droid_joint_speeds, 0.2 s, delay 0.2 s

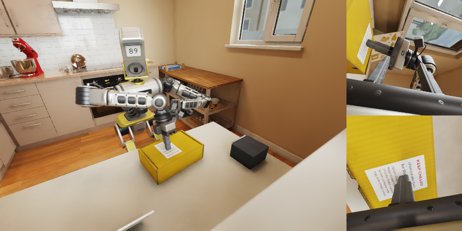R joints 114 23 -109 85 -78 77 -32, 524 -88 873, 21 0 -98, 98 2 21, 0. L joints 54 46 -69 138 -21 -43 -8, 432 9 963, 75 -65 16, -10 13 99, 59. Torso joints 241. Base. Camera 999 -370 1309, -74 49 -45, 57 82 -3

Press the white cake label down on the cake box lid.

[0.08, 0.11, 0.01, 0.28, -0.01, 0.01, 0.16, 1.00, 0.00, 0.00, 0.00, 0.00, 0.00, 0.00, 0.00, 0.46, 0.000, 0.000, 0.000, 0.00]
